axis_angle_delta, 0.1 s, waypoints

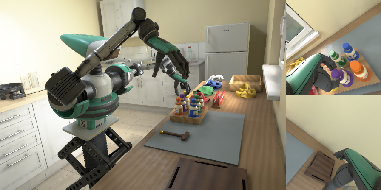R 534 -141 380, -1 0 -100, 100 0 -1, 96, tips 15 -12 123, 21 106 124, 4 106 125, -13 107 122, -28 104 102. L 409 374 153, 0 -1 -100, -98 -18 0, 33, tips 15 -23 124, 24 -71 126, 6 -71 125, -10 -40 64, -22 -40 57. Base. Camera 789 -793 509, -48 84 -27, 88 47 -8

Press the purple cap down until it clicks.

right position: 0.0 -0.1 0.1; rotation: -0.37 -0.93 -0.03 0.4
left position: 0.4 0.2 1.5; gripper: 3.3; thumb: -0.1 0.1 0.0; index: 0.0 0.0 0.0; middle: 0.0 0.0 0.0; ring: 0.0 0.0 0.1; little: 0.0 0.0 0.0
base: 0.0 0.1 0.0
